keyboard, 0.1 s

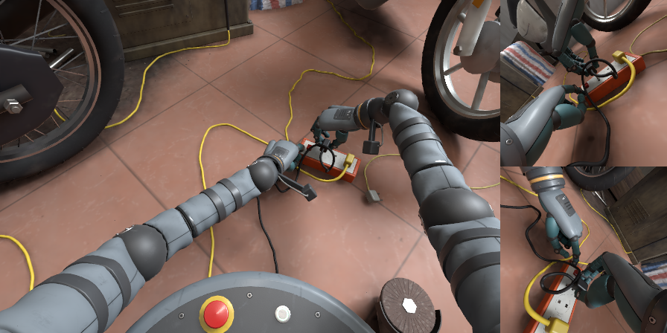R 198 565 458, 2 99 13, -89 -4 45, 14, tips 15 28 125, 20 57 127, 4 57 126, -13 49 121, -28 50 109. L 103 615 415, 13 96 25, -45 29 -85, 0, tips 33 -78 94, 29 -110 121, 5 -40 64, -10 -38 59, -22 -38 55. Camera 640, 0 83 56, 100 0 0

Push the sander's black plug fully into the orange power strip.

R> f2 x14
